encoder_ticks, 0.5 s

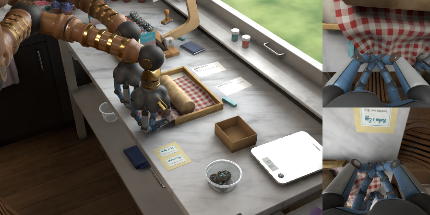R joints -72 81 107 115 106 82 -5, 549 -79 14, -5 5 -100, -75 66 7, 2, tips 0 -11 173, 11 0 173, 1 10 172, -9 -1 172. L joints 38 75 -102 115 -106 84 38, 546 69 18, -5 -5 -100, 75 -66 0, 11, tips 0 14 178, 13 -1 178, -1 -17 178, -14 0 179. Torso joints 393. Base. Camera 133 -1141 965, 32 73 -61, 90 -43 -4
1226,2974,3270,3361,3251,2984,1995,2,0,-11,173,11,0,173,1,10,172,-9,-1,172,2484,2900,884,3362,841,3001,2479,11,0,14,178,13,-1,178,-1,-17,178,-14,0,179,393,0,0,2048

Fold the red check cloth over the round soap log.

1228,2973,3273,3357,3251,2984,1996,0,0,0,165,-9,0,158,0,-10,158,10,0,158,2479,2898,883,3352,842,2999,2475,0,0,4,175,3,0,173,0,-4,174,-1,0,173,392,0,0,2048
